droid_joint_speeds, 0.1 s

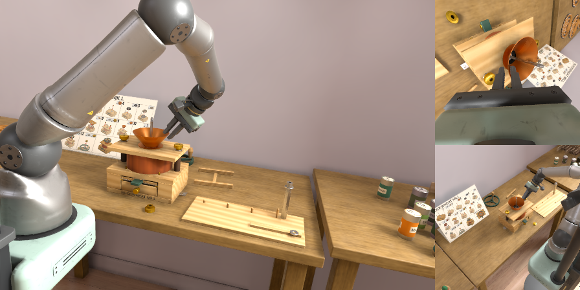R joints 85 41 66 109 3 58 -9, 460 -148 219, 17 61 -77, 20 75 63, 13. Torso joints 517. Base. Camera -475 -470 499, 94 16 -30, 20 -98 10

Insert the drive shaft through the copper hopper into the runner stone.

[-0.01, 0.04, -0.14, -0.42, -0.32, 0.43, -0.07, 0.74, 0.002, 0.000, 0.000, 0.00]
